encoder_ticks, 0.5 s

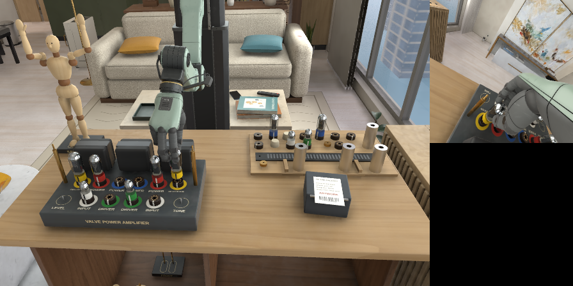R joints 0 28 98 -6 -89 8, 732 2 179, 2 0 -100, 99 -17 2, 26, tips 19 35 148, 31 80 150, 7 80 149, -13 51 68. Torso joints 660. Base. Camera 1511 185 703, -84 -7 -53, -6 100 -4
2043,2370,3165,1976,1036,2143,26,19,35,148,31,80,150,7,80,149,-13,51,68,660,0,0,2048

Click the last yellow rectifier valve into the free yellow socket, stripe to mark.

2042,2354,3163,1974,1059,2147,12,24,73,132,28,60,143,7,62,141,-13,50,68,660,0,0,2048
